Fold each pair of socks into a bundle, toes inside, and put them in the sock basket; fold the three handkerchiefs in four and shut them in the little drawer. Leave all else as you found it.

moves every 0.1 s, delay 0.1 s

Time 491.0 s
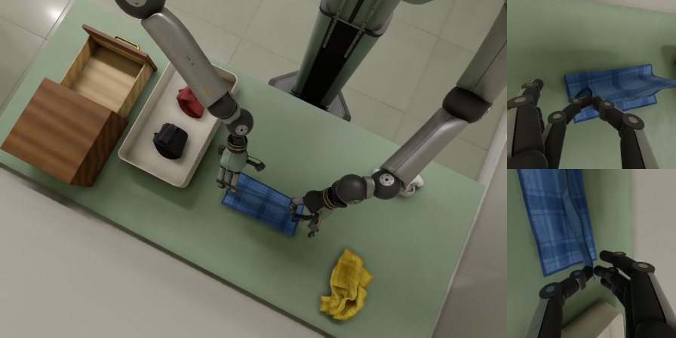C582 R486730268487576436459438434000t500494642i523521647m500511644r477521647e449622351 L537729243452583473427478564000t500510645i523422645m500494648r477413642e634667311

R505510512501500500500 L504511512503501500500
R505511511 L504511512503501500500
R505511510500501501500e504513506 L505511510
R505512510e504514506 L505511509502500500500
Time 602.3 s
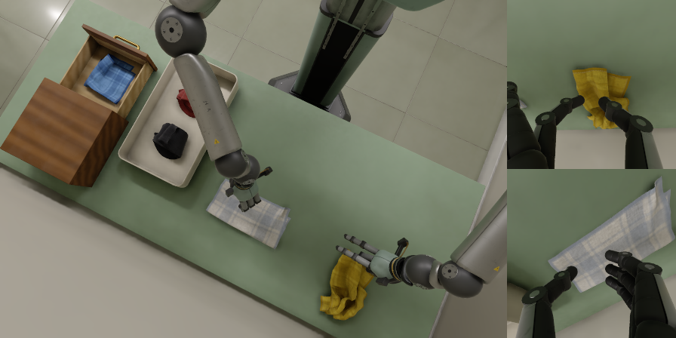C582 R493733257493597477558486420042t500469645i523529647m500529647r477529647e467631335 L590729202479597488572507431020t500520645i523397629m500482647r477397629e644630268

R507503486502485504500 L511505493498501498500
R506503485502485504500 L511506494499501498500
R506505485503485504500 L510506495499502498500
R506505484502485504500 L509507495
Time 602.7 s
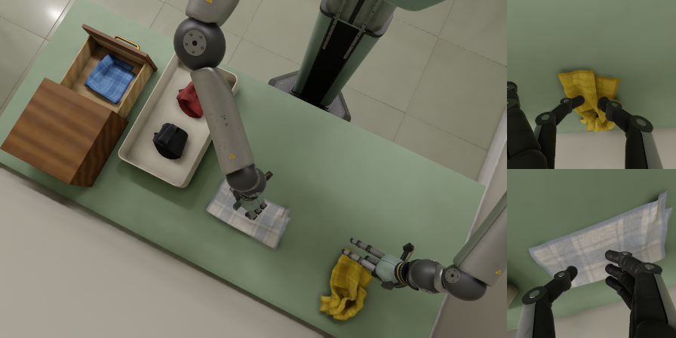C582 R496735250491597479576493435042t500469645i523529647m500529647r477529647e477628327 L595732199481597487571504429020t500520645i523397629m500482647r477397629e643630267

R506505486502487504500 L507507496499501499500
R505504489502490504500 L505505498498501499500
R504502492501492503500 L504504499499501499500
R502500497500495501500
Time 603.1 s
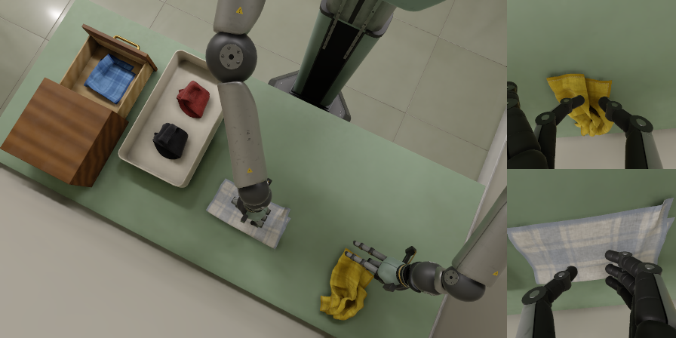C582 R498738243490598481586499450042t500469645i523529647m500529647r477529647e492629321 L598736196482597485569502428020t500520645i523397629m500482647r477397629e640631267

hold
hold
R500499503
hold
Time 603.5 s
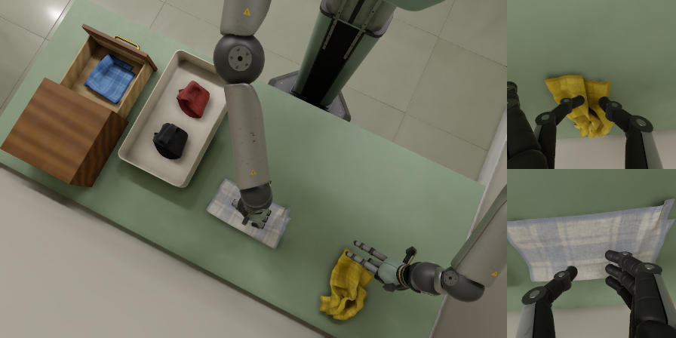C582 R499738242490598480588500452042t500469645i523529647m500529647r477529647e496629320 L598736196482597486569502428020t500520645i523397629m500482647r477397629e639631267

hold
hold
Re500502499 L500498502e499502499
R499498503e495503499 Le502504498
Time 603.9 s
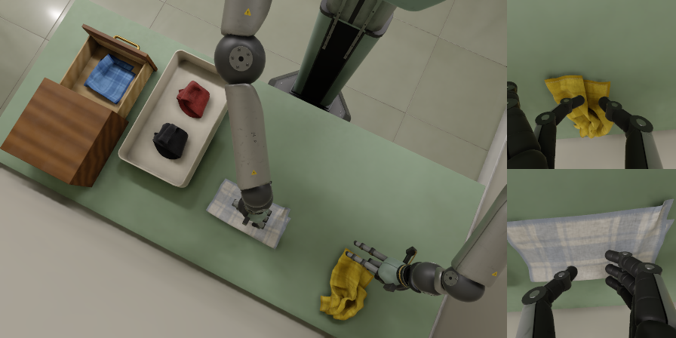C582 R499738242490598480588500452042t500469645i523529647m500529647r477529647e496629320 L599736196482597486569502428020t500520645i523397629m500482647r477397629e639631267

Re492504499 Le503506498
R499497502e492505499 Le504508498
Re492507499 Le505510498
Re491508499 Le505510498
